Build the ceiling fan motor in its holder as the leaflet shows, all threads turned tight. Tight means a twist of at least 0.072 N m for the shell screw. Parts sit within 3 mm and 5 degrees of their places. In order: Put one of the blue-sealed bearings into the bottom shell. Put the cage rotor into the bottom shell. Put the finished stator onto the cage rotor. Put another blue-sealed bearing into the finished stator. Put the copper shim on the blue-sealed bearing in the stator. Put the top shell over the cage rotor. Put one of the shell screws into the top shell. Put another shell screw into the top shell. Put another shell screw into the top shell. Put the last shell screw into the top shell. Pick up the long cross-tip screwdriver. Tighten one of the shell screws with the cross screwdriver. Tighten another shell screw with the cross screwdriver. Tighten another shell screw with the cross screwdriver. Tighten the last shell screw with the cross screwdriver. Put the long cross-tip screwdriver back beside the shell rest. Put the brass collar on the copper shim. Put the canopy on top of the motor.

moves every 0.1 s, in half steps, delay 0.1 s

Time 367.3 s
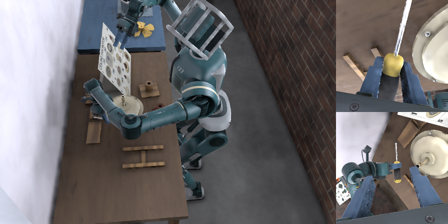C550 R444746564460571442540571558052e499730659 L436804497529595488541500591027e470750445

L499464546496462488500
L499470539499468492500
L500476534499474492500
L500470542498468489500
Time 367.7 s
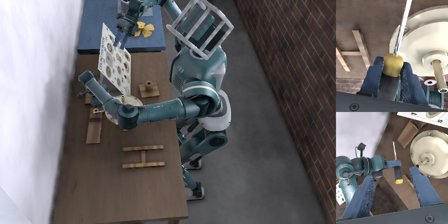C550 R444746564460571442540571558052e500730659 L435797507539592495515500599027e466745454

L499462553499458487500
L498458558500454486500
L499458556502456487500
L497468545503466490500
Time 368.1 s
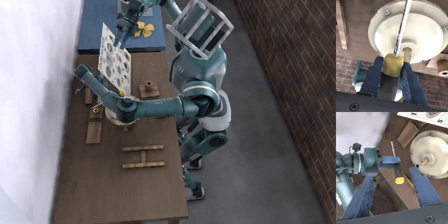C550 R444746564460571442540571558052e500730659 L435789518547588508483500599027e464743461

L499474536503474492500
L498472540503470492500
L497464549503462490500
L494458560506456487500
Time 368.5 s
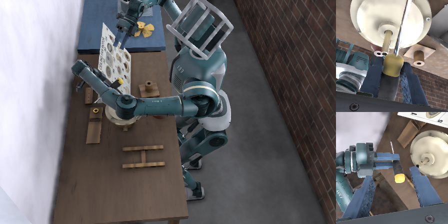C550 R444746564460571442540571558052e500730659 L435783526549585520463499593027e464742465

L495456563509454487500
L496464551507462490500
L495472538506470492500
L496472537507472493500
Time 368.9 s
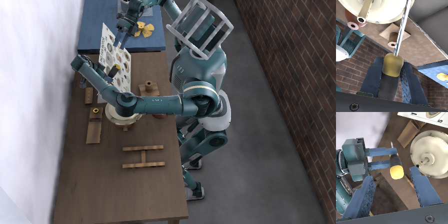C550 R444746564460571442540571558052e500730659 L433774539547579540435500576027e464740467

L495470538507470493500
L494474535506472495500
L496480527505480496500
L498490513503490500500
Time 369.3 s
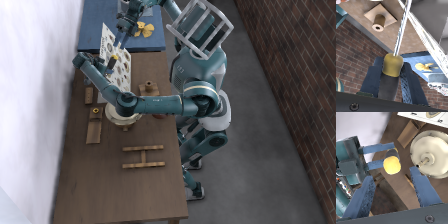C550 R444746564460571442540571558052e500730659 L432768548539574555419500559027e464739466

L499496504500496500500
hold
hold
R493508493
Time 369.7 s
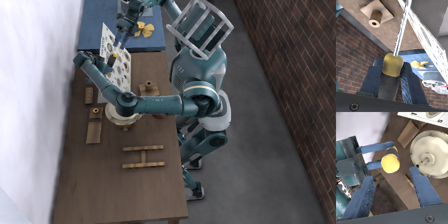C550 R444746564460571442540571558052e500730659 L432767549538574556417500556027e464739466

R483520483
R479530475501500498500
R476536471
R476540468
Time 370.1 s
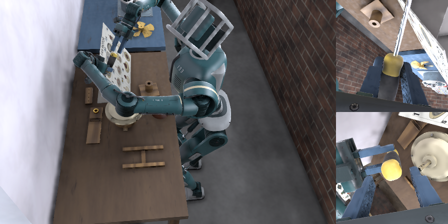C550 R441751560461571442540570559052e496730657 L432767549538574556417500556027e464739466

R478538469
R481532474
R487524481 L500500500
R494512488
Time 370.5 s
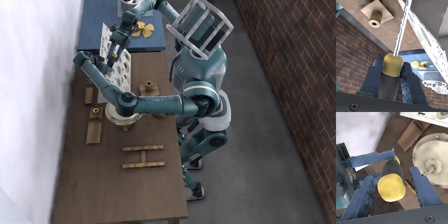C550 R436759554461571442540570559052e490731653 L432767549538574556417500556027e464739466

hold
hold
R502500501500500500460
R502500501500500500460
R500500500500500500460
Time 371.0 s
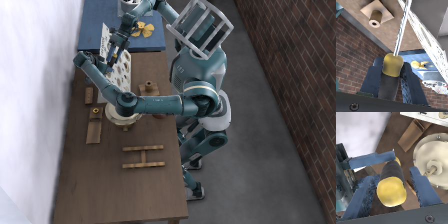C550 R436760553461571442540570559047e489731652 L432767549538574556417500556027e464739466

R500500500500500500460
R500500500500500500466
R500500500
hold
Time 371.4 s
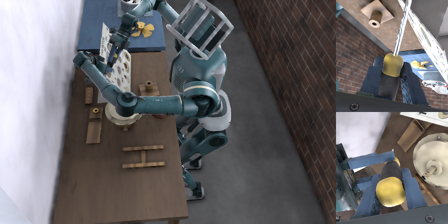C550 R436760553461571442541570559029e489731652 L431767549538574556417500556027e464739466

hold
L500500500500500500519
hold
hold
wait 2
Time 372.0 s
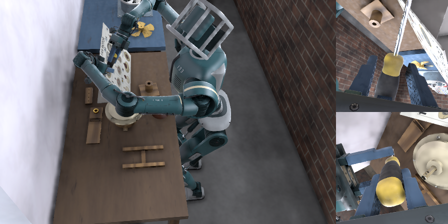C550 R436760553461571442540570559029e489731652 L432767549538574556417500556043e464739466

hold
L498496496
L493486490
L485472480
L480460469
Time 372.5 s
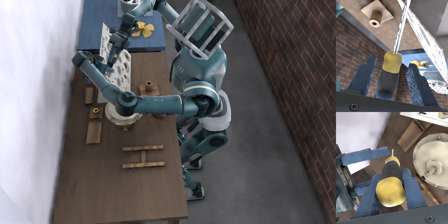C550 R436760553461571442540570559029e489731652 L431766548538574556417500556046e464738466

L480460463
L482468463499500502500
R498500499503494500500 L491482457495500504500
R501504496507488497500 L499500446491500506500
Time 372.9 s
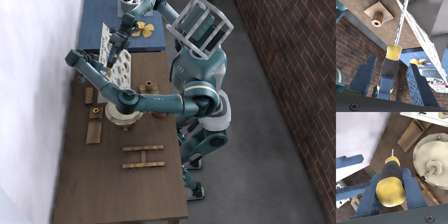C550 R436760553461572442540570559029e489731652 L426757539537574556417499556046e465735465

R500508493512480494500 L507514429487500508500
R498510489515474493500 L509518411485500511500
R498510489516470492500 L510520399484500513500
R500512490517468493500 L513520396482500512500
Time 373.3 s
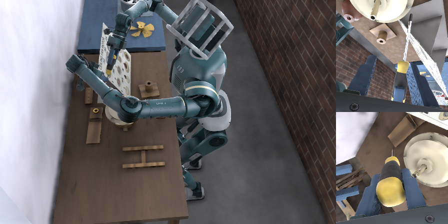C550 R435762551474579444532562572029e485731648 L428760522531582548417499556046e469733454

R499512492518470496500 L513520396482500512500
R499512492518472496500e476488465 L512520398482500512500
R499512492520468497500 L510520397482500512500
R496512492524462497500 L510520397482502512500
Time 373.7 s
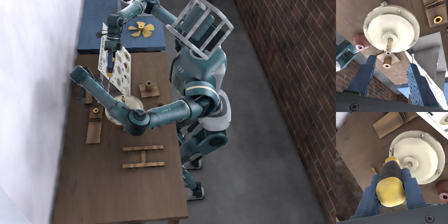C550 R435764549491587451516550585028e478730641 L431764499523590536417499556046e477733438

R494514491524462497500 L510520397482500512500
R496514492520466500500 L510520397482500512500
R495512494520468502500 L510518397481500513500
R495512494522468503500 L512518398481500513500
